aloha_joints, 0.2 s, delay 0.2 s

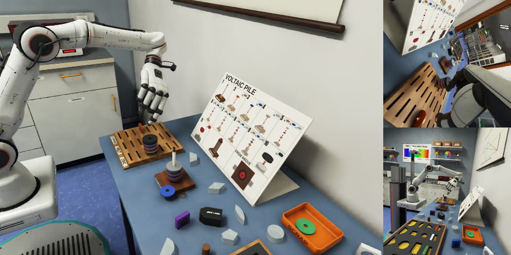R joints -15 28 75 -88 141 35, 552 19 117, -49 -4 -87, 6 -100 1, 45, tips 21 21 177, 22 112 178, 9 62 106, -14 57 94, -30 56 85. Torso joints 350. Camera 326 -806 576, 39 76 -52, 90 -45 2
[-0.266, 0.497, 1.309, -1.535, 2.461, 0.617, 0.33, 0.021, 0.021, 0.177, 0.022, 0.112, 0.178, 0.009, 0.062, 0.106, -0.014, 0.057, 0.094, -0.030, 0.056, 0.085, 0.350]

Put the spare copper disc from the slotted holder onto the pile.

[-0.336, 0.615, 1.230, -1.624, 2.659, 0.501, 0.32, 0.021, 0.022, 0.177, 0.022, 0.112, 0.178, 0.009, 0.062, 0.106, -0.014, 0.057, 0.094, -0.029, 0.056, 0.085, 0.350]
